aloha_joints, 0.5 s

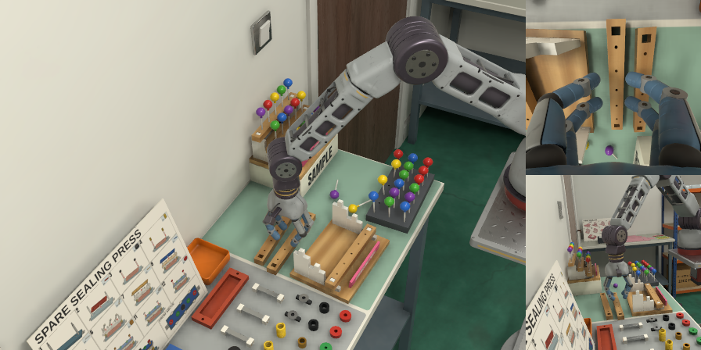R joints -35 48 90 0 41 35, 765 357 67, 0 0 -100, 100 0 0, 31, tips 19 -24 146, 18 23 146, -18 24 146, -18 -23 146. Torso joints 463. Base. Camera 158 1352 1350, 41 -61 -68, -86 -51 -7
[-0.613, 0.845, 1.574, -0.003, 0.723, 0.613, 0.25, 0.019, -0.024, 0.146, 0.018, 0.023, 0.146, -0.018, 0.024, 0.146, -0.018, -0.023, 0.146, 0.463, 0.000, 0.000, 0.000]

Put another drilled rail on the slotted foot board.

[-0.612, 0.877, 1.568, -0.009, 0.690, 0.616, 0.25, 0.019, -0.023, 0.146, 0.018, 0.024, 0.146, -0.018, 0.023, 0.146, -0.018, -0.024, 0.146, 0.463, 0.000, 0.000, 0.000]
